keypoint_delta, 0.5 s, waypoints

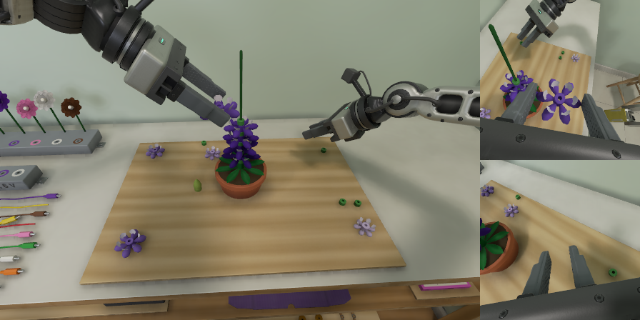R 181 338 484, -56 67 49, 66 0 75, 27. L -33 172 316, 73 67 9, 12 0 -99, 64. Base. Head -11 42. Camera 461, 0 67 74, 100 0 0

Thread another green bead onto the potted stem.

R560547541510501516516501510 L515427543504500526489499514 B500500500
